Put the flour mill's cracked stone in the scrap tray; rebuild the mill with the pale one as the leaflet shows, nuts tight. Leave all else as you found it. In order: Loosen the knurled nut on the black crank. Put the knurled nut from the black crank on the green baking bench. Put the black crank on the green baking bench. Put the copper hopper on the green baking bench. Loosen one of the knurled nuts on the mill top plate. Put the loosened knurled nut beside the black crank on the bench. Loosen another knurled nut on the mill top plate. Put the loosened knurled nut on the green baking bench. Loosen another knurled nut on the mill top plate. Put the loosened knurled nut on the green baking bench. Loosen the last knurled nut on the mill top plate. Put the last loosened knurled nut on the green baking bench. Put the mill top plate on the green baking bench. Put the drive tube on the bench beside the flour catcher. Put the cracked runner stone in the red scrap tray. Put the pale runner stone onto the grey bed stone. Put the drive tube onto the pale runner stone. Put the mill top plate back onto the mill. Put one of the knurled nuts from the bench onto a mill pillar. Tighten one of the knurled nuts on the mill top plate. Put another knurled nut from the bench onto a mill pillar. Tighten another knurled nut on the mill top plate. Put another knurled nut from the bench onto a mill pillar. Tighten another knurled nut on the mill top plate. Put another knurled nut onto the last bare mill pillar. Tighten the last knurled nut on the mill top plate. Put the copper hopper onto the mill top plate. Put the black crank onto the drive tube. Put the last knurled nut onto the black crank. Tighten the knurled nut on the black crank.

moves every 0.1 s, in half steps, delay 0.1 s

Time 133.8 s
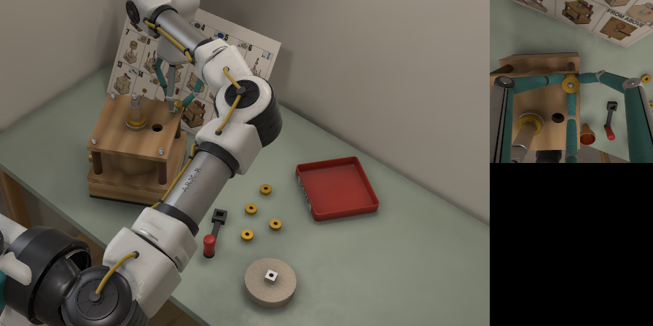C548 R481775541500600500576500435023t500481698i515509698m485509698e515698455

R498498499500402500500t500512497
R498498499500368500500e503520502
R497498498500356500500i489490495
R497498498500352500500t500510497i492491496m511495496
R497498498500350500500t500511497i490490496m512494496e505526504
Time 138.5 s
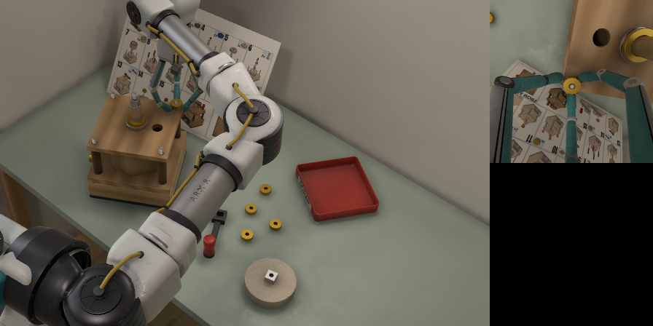C548 R481775540500600500417500555028t500480699i518509699m482510698e518710456

R497496498500650500500
R497500498500650500500e496492502
R498500499500650500500
R498498499500650500500e496484499
R497496500500648500500
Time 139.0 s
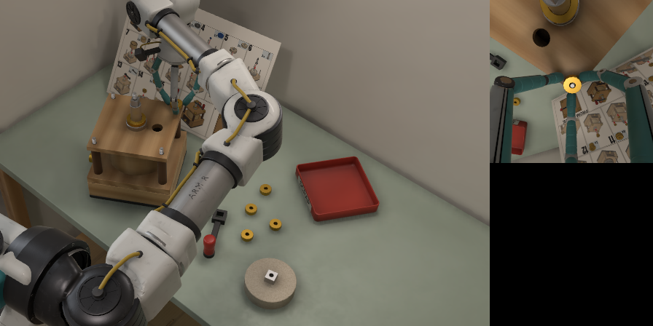C548 R481775540500600500514500599028t500480699i518509699m482510698e518707456

R498496499500648500500
R497498498500650500500e494486501
R498498499500642500500t500501501i501501501m500500501
R498498499500602500500t500503501m502499501
R496498499500546500500t500504500
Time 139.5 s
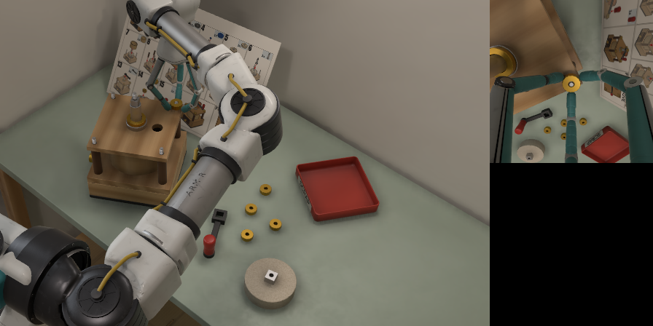C548 R481775540500600500594500534028t500480699i519510699m482510699e517703455

R497498500500470500500t500502499i498499499m501500500
R498498499501408498500t500506498i491495498m506497498e500510503
R498498499500370500500t500511496i485492495m512493495
R498498499500354500500t500513495i485491494m515491494
R498498499500352500500t500513495i485490494e501522506
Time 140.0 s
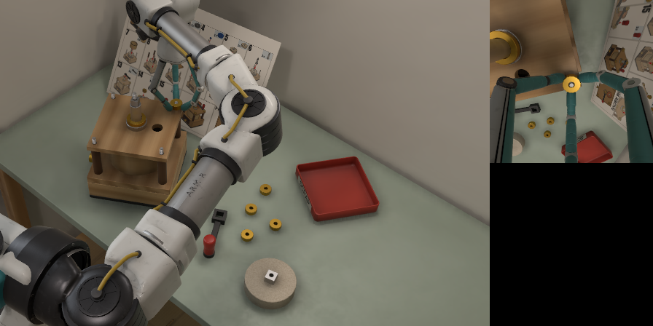C548 R481775540500600500573500569023t500483699i516510699m485508699e517704455

R498496499500350500500t500512496
R498496499500350500500i486489495m515492495e499510502
R498496499500350500500
R497496498500350500500
R497498498500350500500e498518506
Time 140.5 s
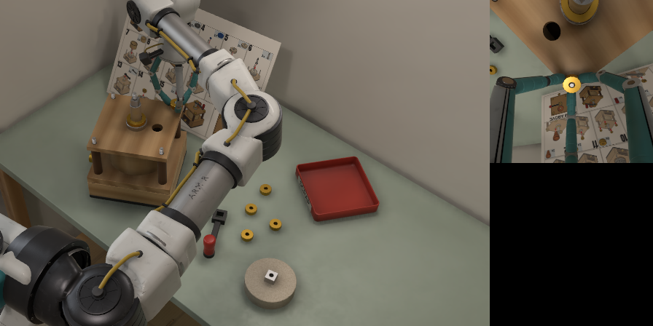C548 R481775541500600500470500595022t500483698i516510699m485508699e518707456

R497498498500350500500
R497496498500350500500t500511497i487488494e498510503
R498496496500350500500
R498496496501352498500
R498496496501352498500e499508502
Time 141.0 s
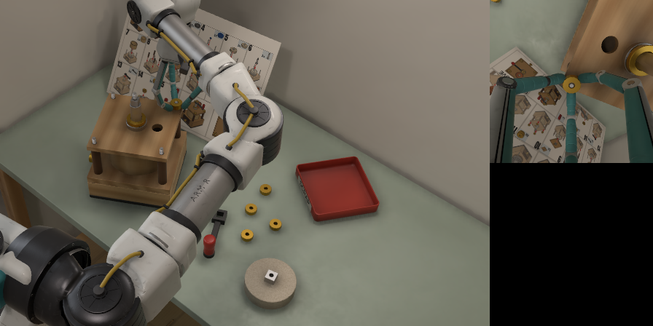C548 R481775541499600500401499514022t500483698i515510699m485508699e518710456

R500496497501350498500
R500496497500350500500
R500498497500350500500e496510505
R498496499500350500500i489488495m517493494
R500496497501350498500
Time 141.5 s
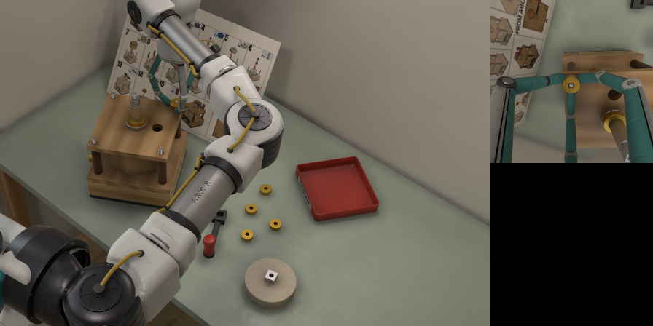C548 R481775541499600500444500417022t500483699i515509698m484508699e518712456

R500496497501350498500e496508505
R500498497501358498500
R500496497501400498500
hold
hold
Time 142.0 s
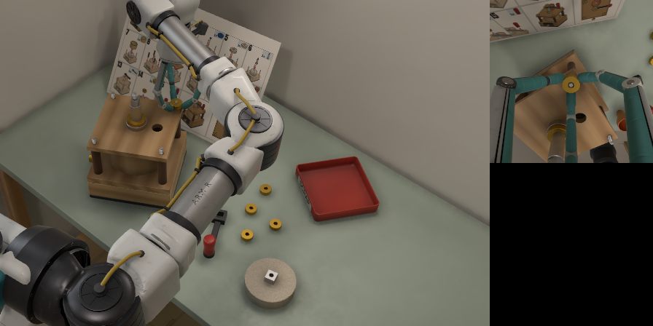C548 R481774540500600500537500407022t500482699i515508698m485508699e518714456

R498498499500496500500
Rm515492494
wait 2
Rt500506498i494494497m507496497
R500496500500508500500t500501500i500500501m500501500
R500496500500548500500t500499500i501500500m499501500e496494502
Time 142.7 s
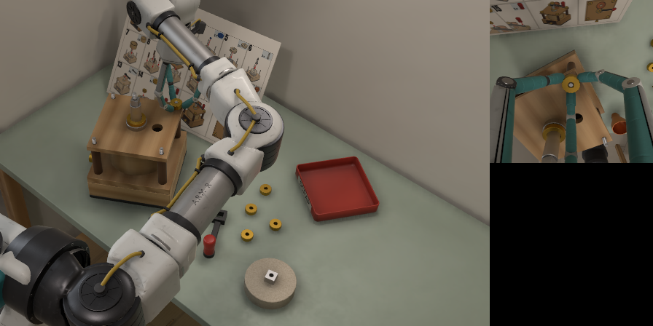C548 R481775540500600500540500409022t500482699i516508698m485508699e518714456

R498496499498596499500t500499500i502501500m499501500
R498498499498632499500t500498500m499500500
R496498499500646500500t500498500i502502500m499500500e496492502
R496500499500648500500m499500500
R498498499501648498500
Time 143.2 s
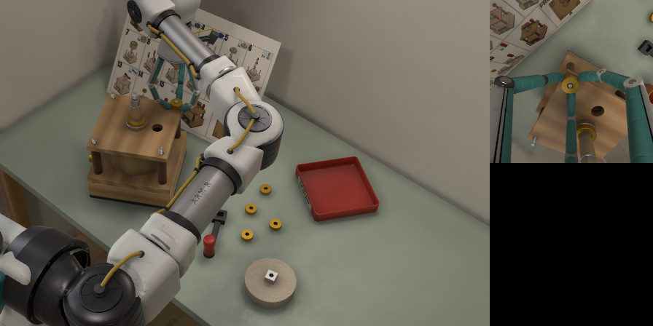C548 R481774540500600500474500403029t500478699i518509699m482510699e518713456

R497498498498648499500e495496504
R497498500500650500500
R496496499500650500500e496490502
R497496498500650500500m499500500
R497496498500650500500i501501500m499501500e497490500
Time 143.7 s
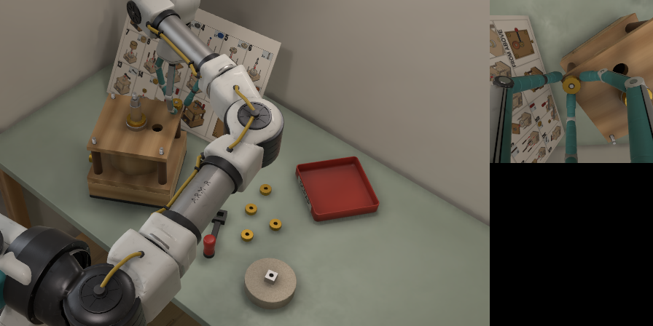C548 R481775541500600500402500481031t500478699i519510699m481510699e518711456

R498500499500650500500t500499500
R497498500500650500500m499501500e496486499
R498498499500650500500
R497496498500650500500
R497498498500648500500e496492502
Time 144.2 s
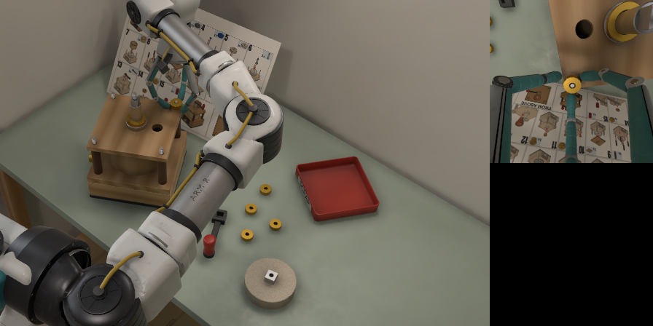C548 R481774541500600500440500580033t500477699i520511699m480511699e518708456

R497498500500648500500
R497498500500650500500e493488502
R496498499500650500500
R497498498500650500500e496486499
R497498498500650500500
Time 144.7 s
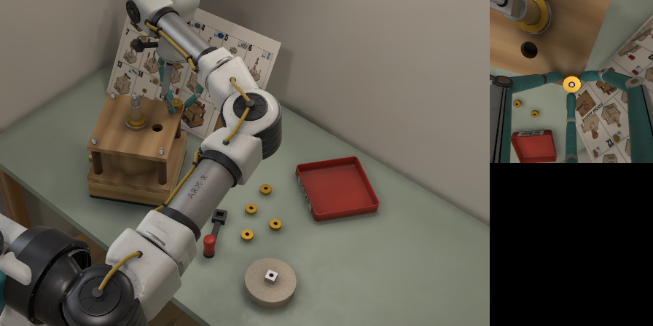C548 R481774541500600500546500589033t500477699i520511699m480511699e517705456

R498498499500642500500t500502500i499500500m502499500e494480498
R498498499500600500500t500504500i497498500m504498500
R498498499500546500500t500504500
R497498498500470500500t500504500i497498500m504498500
R498498499501408498500t500500501i500501500m500501500
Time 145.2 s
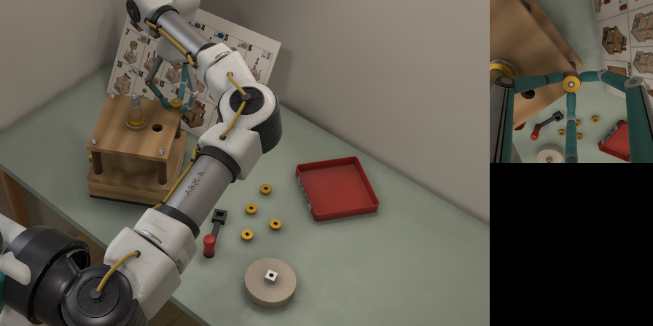C548 R481774540500600500597500522027t500480699i518510699m483510699e516702455

R498498499501368498500t500504498i495497498m505497498e504518501
R497498500500354500500t500509497i489493497m510494497
R497496500500352500500t500511496i486491495m513492495
R496496499500352500500t500512497i486489495m514494495e500516503
R497496498500350500500t500512496i486488494m516494494
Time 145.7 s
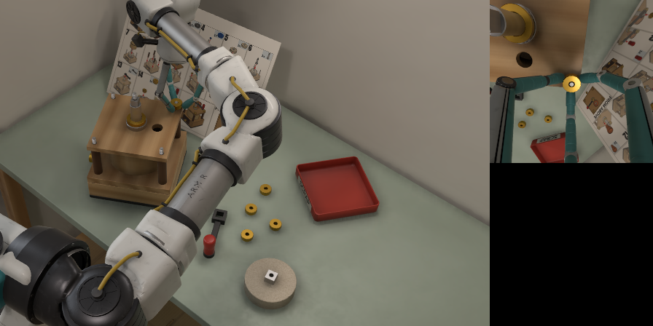C548 R481774541500600500546500589023t500482699i515511699m485507699e517705456

R497496498500350500500
R497496498500350500500i486487494e499516504
R497496498500350500500
R495496496500350500500
R495496496500350500500t500510497i486486494m516494494e498510503
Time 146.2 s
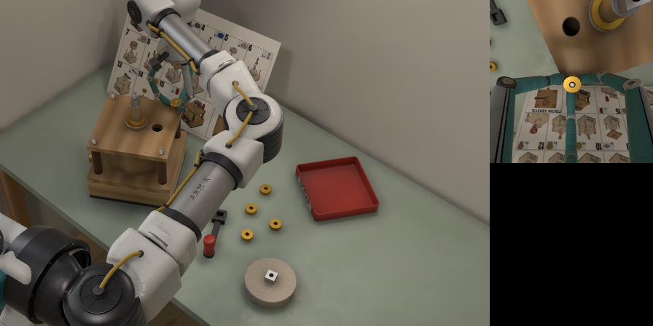C548 R481774541500600500440500580022t500483698i515511699m486508698e518708456

R496496495498350499500
R496496495500350497500i487485494m517495494
R498496496501350498500e499514504
R498496496500350500500
R499496494500352500500e499506502
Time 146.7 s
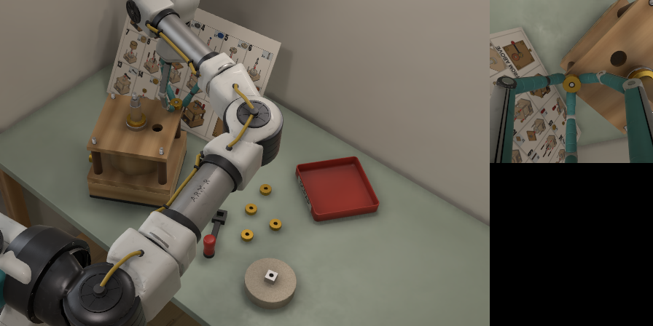C548 R481774541500600500402500481022t500483698i515511699m485508698e518711456

R501496496500352500500
R501496496501350498500
R501496496501350498500e498508503
R502496497501350498500
R502496497501360498500m517496495
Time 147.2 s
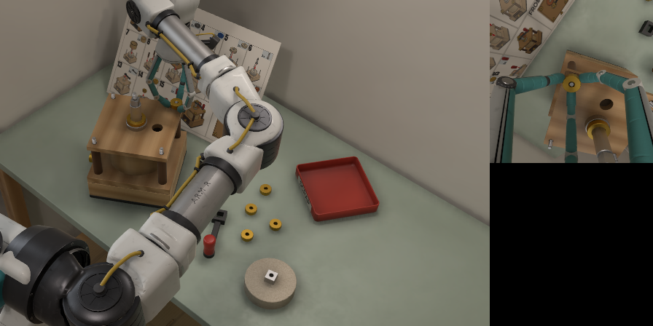C548 R480774541499600500475500403022t500482699i516510699m486508698e518713456

R502498497500400500500
hold
R503496500
hold
R503496500500500497500
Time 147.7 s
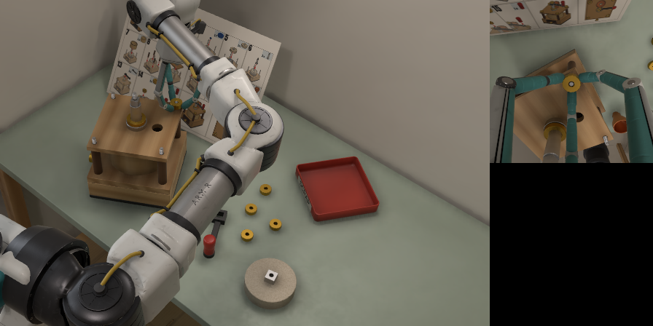C548 R480774540499600500540500408022t500482699i516509699m487509698e518714456

hold
hold
R498498499500500500500
Rm515494494
hold
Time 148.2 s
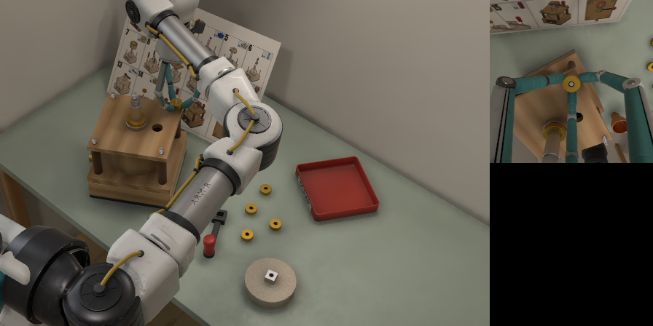C548 R480774540500600500541500409022t500482699i516509699m487509699e518714457

hold
R498498499500500500500
hold
hold
hold
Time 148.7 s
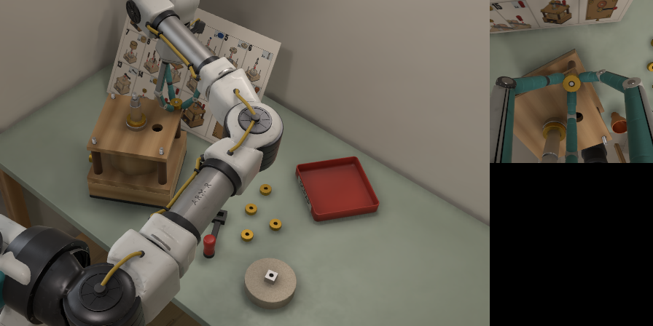C548 R480774540499600500541500409022t500482699i517509699m487508698e518714457

R500498500t500508498i489491496m510496497
R502496501501508498500t500502499i497497499m503499499
R503496500501550498500t500499500i501500500m500501500
R503496500501598498500t500499500i501501500m499501500
R500498500500632500500t500499500i502501500e497494500
R498498499500644500500t500498500i503502500m499500499
R496498499500648500500t500497500m498500499
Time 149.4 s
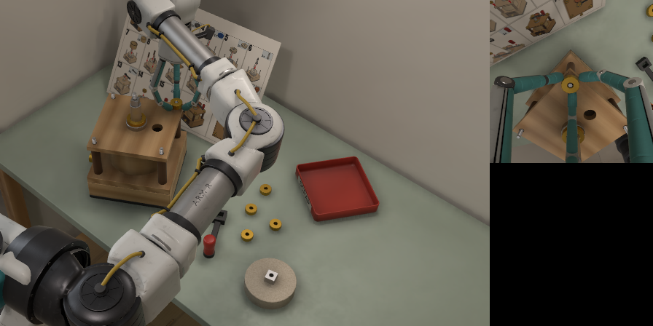C548 R481774540500600500496500400027t500479699i518510699m484511699e518714456

R496498499500650500500t500498500e498498503
R497498500500650500500m499499500
R497498500500650500500e496492502
R497498498500650500500m501499500
R497498498500650500500m501500500
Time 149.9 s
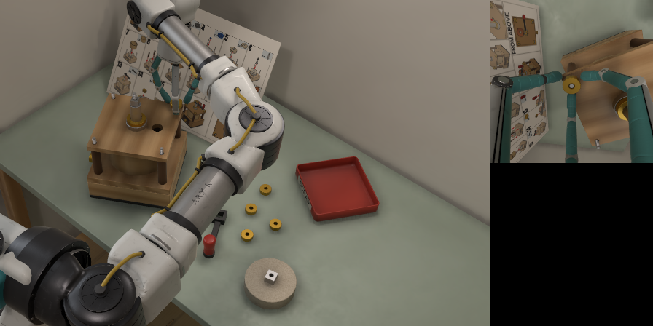C548 R481774541500600500409500459032t500477699i520511699m482511698e518713456

R497498498499650502500t500499500i501501500m498501500e496492502
R498498499499648502500
R498496499500648500500m498501500
R497496498500650500500m498501501e498496503
R497498500500650500500t500499500
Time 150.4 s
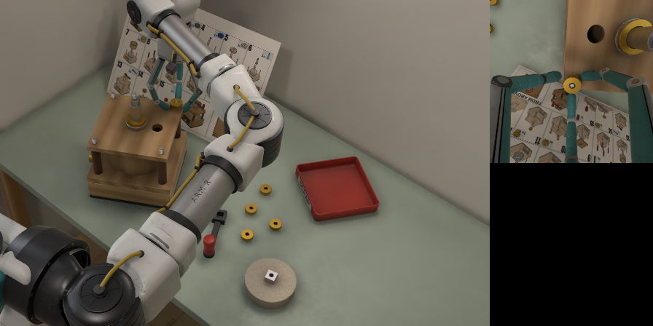C548 R481774540500600500423500564034t500476699i521512699m480512698e518711456

R497498500500650500500e496492502
R496498499500650500500
R497498498500650500500e497484498
R497498498500650500500
R498498499500648500500
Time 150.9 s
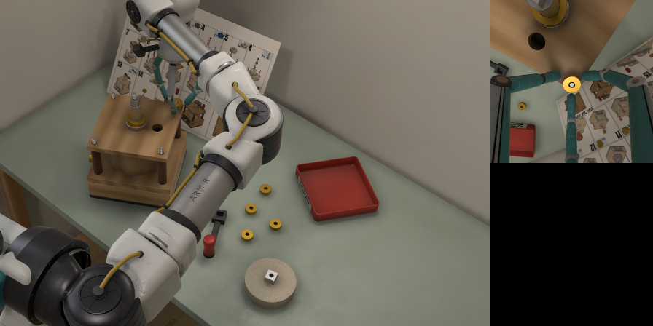C548 R481774540500600500525500597036t500475699i521512699m479512699e518709456

R497498500500648500500e496490499
R497498500500642500500t500501500i499499500m502499500
R497498498500602500500t500504500i497498500m504498500
R497496498500546500500m504498500
R498496499500470500500t500504500i497498500m504498500
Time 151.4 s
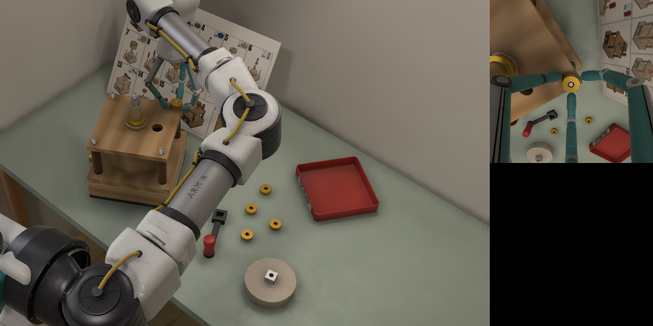C548 R481774541500600500596500527033t500477699i520511699m481511699e517706456

R498496499500408500500t500504500i497498500m504498500e499512504
R496498499500370500500i497498500
R497498498500354500500t500501500i498499500e499514504
R498498499500352500500t500505498i492495497m508495497
R498496499500350500500t500510496i485491494m515492494e499510502
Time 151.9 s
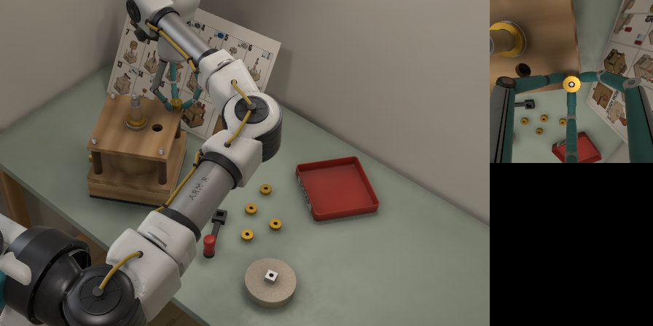C548 R481774540500600500565500576025t500481699i517510699m484509700e517708456

R497496498500350500500t500512496i484487493m517492493
R497496498500350500500
R497496498500350500500t500510497i485486493m517494494e498510503
R497494498500350500500
R495494496500350500500
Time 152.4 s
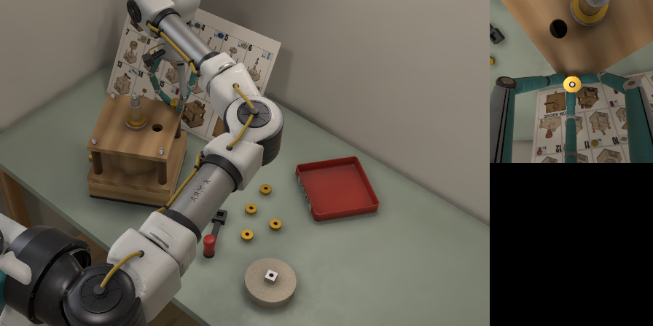C548 R481774541500600500459500591022t500483698i515511699m486508699e518710456

R495494496500350500500e496510505
R496494495500350500500
R496494495500350500500i486485493m518494494e496502502
R498494496500350500500
R498494496501352498500
